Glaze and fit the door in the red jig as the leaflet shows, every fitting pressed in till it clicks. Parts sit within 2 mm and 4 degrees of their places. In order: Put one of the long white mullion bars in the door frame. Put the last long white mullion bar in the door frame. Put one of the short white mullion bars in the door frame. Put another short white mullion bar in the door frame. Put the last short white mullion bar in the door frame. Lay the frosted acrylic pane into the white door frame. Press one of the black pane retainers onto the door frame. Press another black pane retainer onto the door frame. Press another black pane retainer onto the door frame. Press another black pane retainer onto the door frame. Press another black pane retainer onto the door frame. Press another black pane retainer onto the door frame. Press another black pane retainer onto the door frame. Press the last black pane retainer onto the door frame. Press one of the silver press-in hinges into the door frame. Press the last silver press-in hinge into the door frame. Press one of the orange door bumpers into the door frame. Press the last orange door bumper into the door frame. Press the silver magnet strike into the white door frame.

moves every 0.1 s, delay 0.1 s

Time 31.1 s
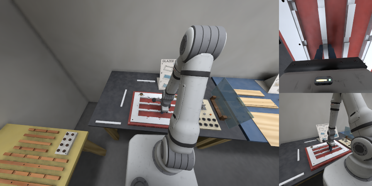C551 R547681342500600501509499600027e544533318

hold
R500497501500500500508
R499488502
R495481508
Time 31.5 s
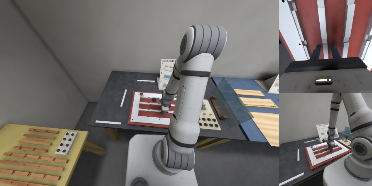C551 R546679342500600501509499600036e543532316

R488484522
R481492537
R477498547
R476499549
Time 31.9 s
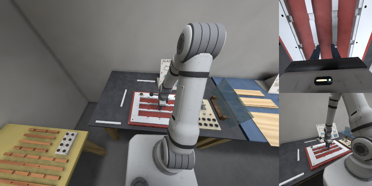C551 R540675355500600501509499600036e538532316

R475498548
R475498549
R475499549
R476499549
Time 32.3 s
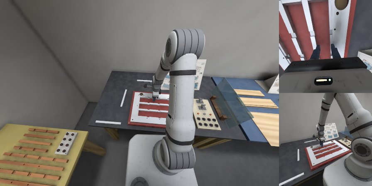C551 R529674376500600500509500600036e533538325

R475499549500500500500
R475498549
R475498549
R476498549
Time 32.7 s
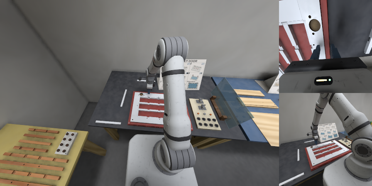C551 R519673396500600500510500600036e527547334

R476499549
R475499549
R475499549
R475499549
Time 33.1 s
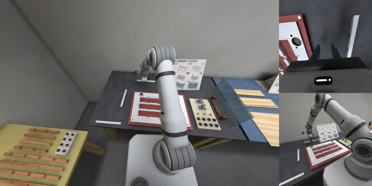C551 R508672417500600500509500600036e522560343

R476499549
R476499549
R478502545
R481507537
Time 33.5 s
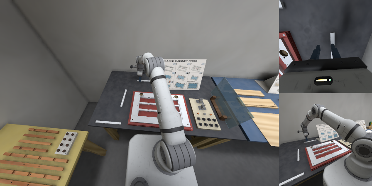C551 R499672437500600500509500600036e517581352

R488514523
R495517510
R499511503
hold
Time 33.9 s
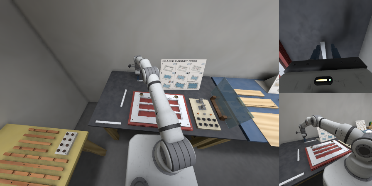C551 R495678443500600500509500600036e515594356

hold
R502499499
R508496498
R517492496
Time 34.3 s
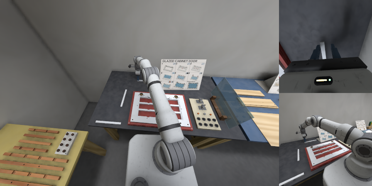C551 R497677443500600500509500600036e516593356

R529492494
R539496492
R543499491
R540500492
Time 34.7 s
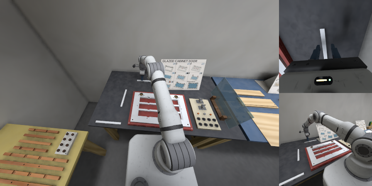C551 R511676440500600500509500600036e523583354

R529503494
R519506496
R509505498
hold
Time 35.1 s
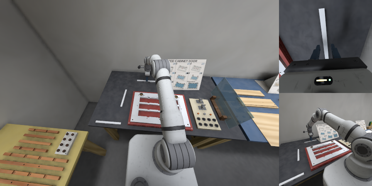C551 R520677438500600500509500600036e528580354

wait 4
R500500500
hold
hold
hold
R494498501500499500497
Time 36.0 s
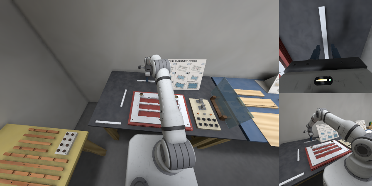C551 R520677438500600500509500600036e528581354

R489496501
R489498501
R493501501500500500495
R496508500
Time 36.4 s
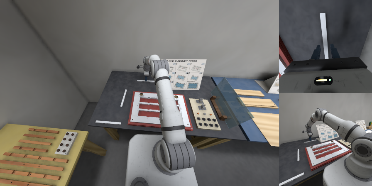C551 R516677439500600500509500600031e526582354

R498514500500500500493
R500515500
R500512500
hold
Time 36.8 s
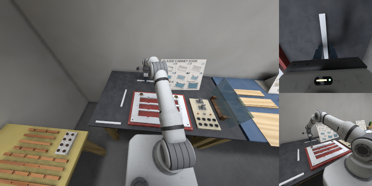C551 R516682439500600500509500600024e525585355

R500502499
hold
R500500500500500500476
hold
hold
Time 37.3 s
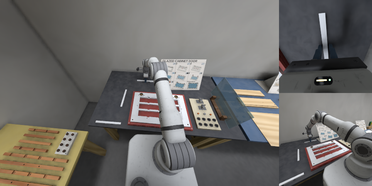C551 R516683439500600500509500600017e525585355

hold
hold
hold
R500488499
R500477495500497500500
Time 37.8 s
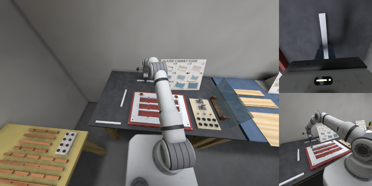C551 R516682438500600500509500600015e526584355

R499475481500491500500
R498482466500485500500
R497490456501482500500
R496495451501481501500
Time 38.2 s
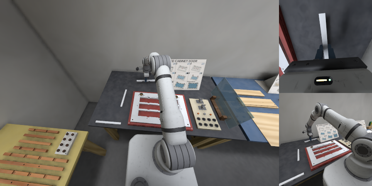C551 R515674427500600501490499599015e525567348

R496497448501481501500
R497497449500481500500
R498498449500481500500
R500498449500481501500
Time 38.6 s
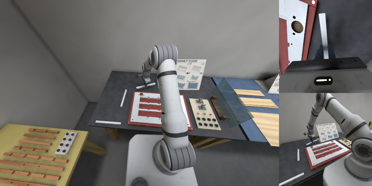C551 R514673405499600503463497593015e525552337

R504498449501481501500
R509498450501481501500
R515498452500482501500
R521498455500482501500
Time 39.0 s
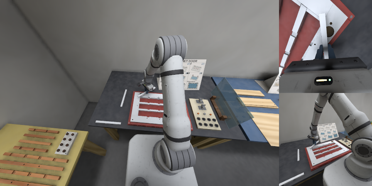C551 R517673385497600504439495579015e527541327

R526498458500481501500
R531498460501481501500
R536498465501481501500
R539498468500481501500
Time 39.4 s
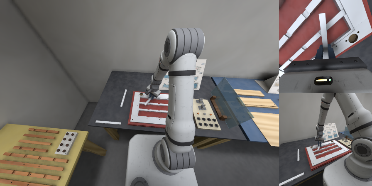C551 R530672368494600505420492560015e535534319

R541498471500481500500
R542499473500481500500
R543499474500481501500
R543499475500481501500
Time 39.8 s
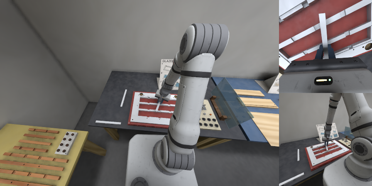C551 R547672356492600503407491536015e545531314

R541499476500481501500
R537500478500483501500
R527506484500488500500
R515511491500492500500
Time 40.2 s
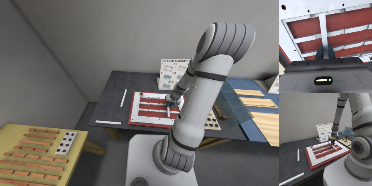C551 R562673347490599501401490513015e555530311

R506509497
hold
hold
hold
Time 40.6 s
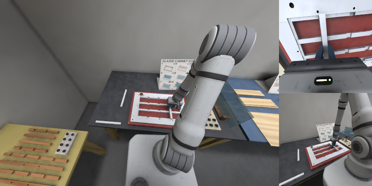C551 R564675347490599501401490510015e557532312

hold
R500502501501499500500
R500505502503499499500
R500505501
R500503499
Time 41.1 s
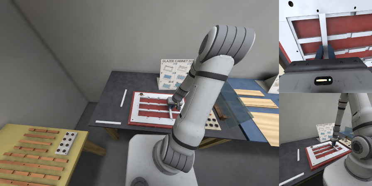C551 R564676347491600503401490509015e557532313

R500502497
R500502498499500500500
R500502499498500500500
R500503500
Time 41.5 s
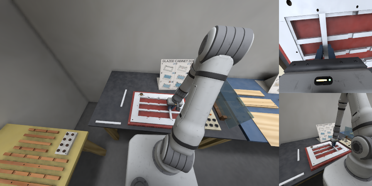C551 R564677347491600503401490509015e557533314

R500503501
R502502500
R503502499
R502504499499500497500
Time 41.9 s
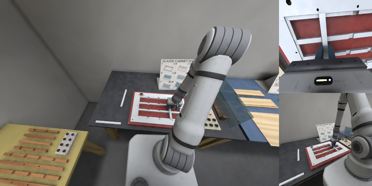C551 R564678347491600502401491509015e558533315

R500504500499500494500
R500505500500500493500
R499505500500500494500
R499504500
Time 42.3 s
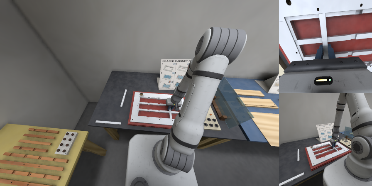C551 R564680347498600501400498510015e555534317

hold
hold
R500500500
hold
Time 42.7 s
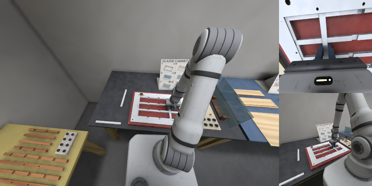C551 R564680347500600501400500510015e555534317

hold
hold
R500500500500500500513
hold
hold
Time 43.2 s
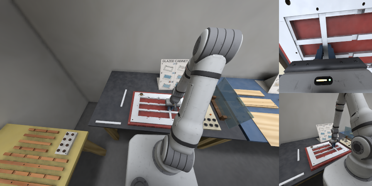C551 R564680347500600501400500510020e555534317

hold
R500498500500500500508
R498490501
R493481503
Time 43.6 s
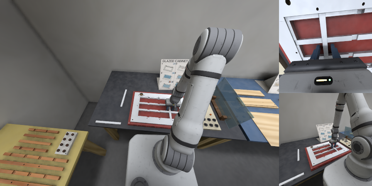C551 R564679347500600501400500510036e554533316

R480481510
R466488517
R457493523
R454494524500501500500
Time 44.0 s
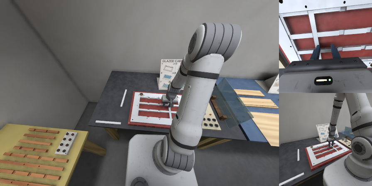C551 R552673353500600501400500509036e545531314

R453494524500501500500
R452495524
R452495524
R452495524500501501500
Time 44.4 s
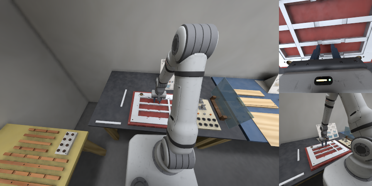C551 R532671363501600501401501510036e534532316

R452494525
R452495525500501500500
R452495524
R453495523
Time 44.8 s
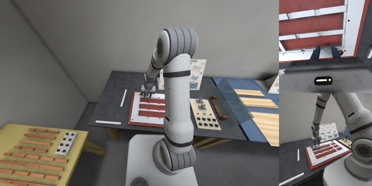C551 R512668373501600500401501512036e523535320

R457495522
R462496520500501501500
R469496516
R478497511
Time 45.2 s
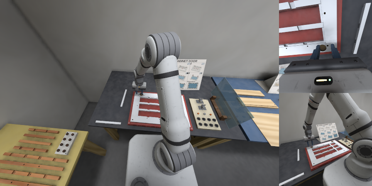C551 R495666382501600500401501513036e515540323

R488498506
hold
hold
hold
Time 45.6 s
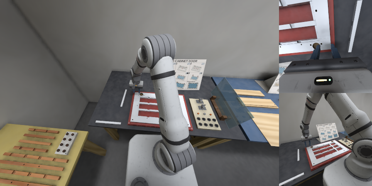C551 R492666383500600500401500513036e514540323

hold
B499500500
B491500500
B478500500
B467500500
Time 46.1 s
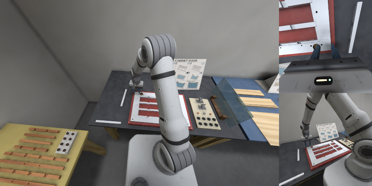C551 R492666383500600500401500513036e514540322

B461500500
B462500500
B470500500
B484500500
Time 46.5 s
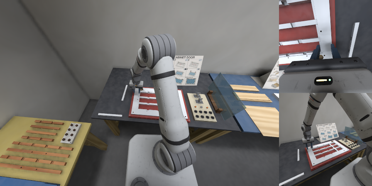C551 R492666384500600501401500513036e514540324

hold
hold
hold
hold
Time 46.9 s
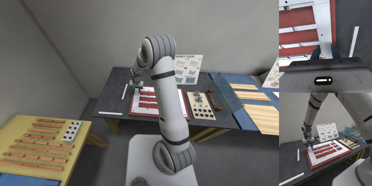C551 R492666383500600500401500513036e514540323

hold
hold
hold
R498489498500502500500
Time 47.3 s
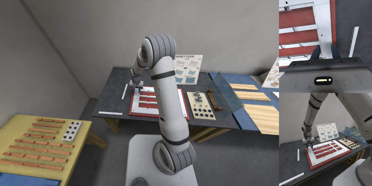C551 R492666383500600500401500513036e514540323

R494481496500506500500
R486484489500512500500
R478496482500517500500
R474503479500519500500
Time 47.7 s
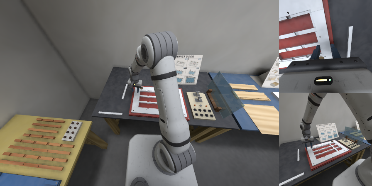C551 R487661379500600500404500528036e512537318

R473504479500519500500
R474505479500519500500
R474505480500520500500
R474505479500520500500
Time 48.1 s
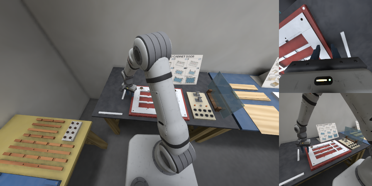C551 R476663370500600500416500554036e506537315

R473505479500519500500
R473505479500519500500
R473505479500520500500
R474505479500520500500
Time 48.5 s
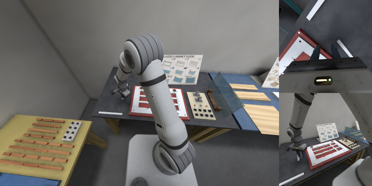C551 R464665361501600500434500575036e500537312

R474505479500519501500
R474505480500519501500
R474505480500519500500
R473505479500520500500
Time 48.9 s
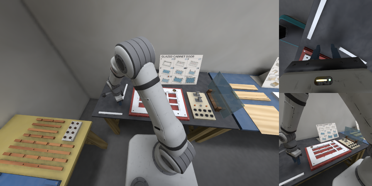C551 R453667353500600500458500591036e493539308

R473505479500520500500
R474505479500519500500
R474505480500519500500
R474508480500520501500
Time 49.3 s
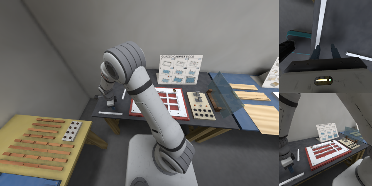C551 R442670344501600500485500599036e486540305

R477511482500519501500
R485516488500515500500
R493518494500510500500
R498514498
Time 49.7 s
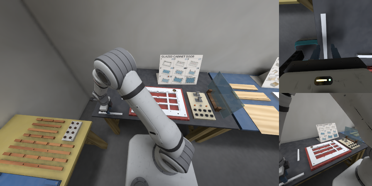C551 R435676339500600500507500600036e480545304

hold
hold
hold
R499508499500500500495
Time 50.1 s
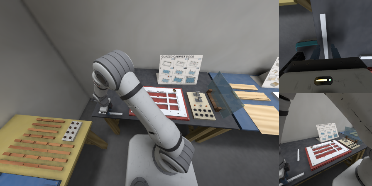C551 R435677339500600500508500600036e480545304

R498515499500500500488
R499516499
R500511500
R500506500
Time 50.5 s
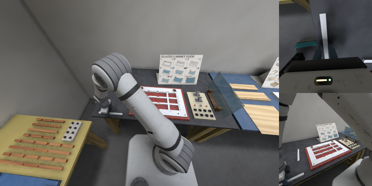C551 R435683338500600500508500600024e477549306

hold
R500500500
R501499500500500500476
hold
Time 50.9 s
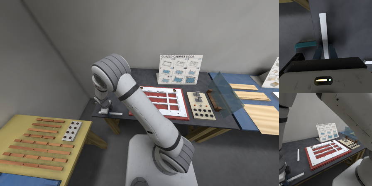C551 R435683339500600500508500600024e477549306

R500500500
hold
hold
hold
R500489500
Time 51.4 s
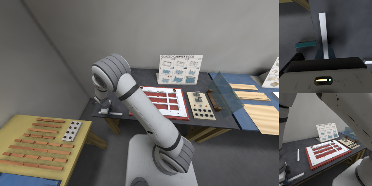C551 R435683339500600500508500600015e477549306

R503478501500497500500
R513476505499491500500
R525483509498485500500
R532491512498482500500
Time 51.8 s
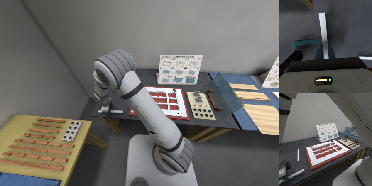C551 R440675341500600499496501600015e483543305

R535495513499481500500
R536498513499481500500
R536498514499482500500
R537498514499482499500
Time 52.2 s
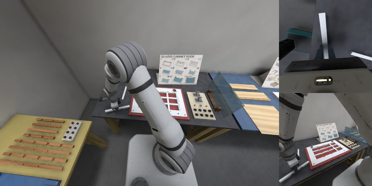C551 R455674346500600497469502595015e491540309

R536498514499481499500
R536499513499481499500
R536499514499482499500
R537498513499482499500
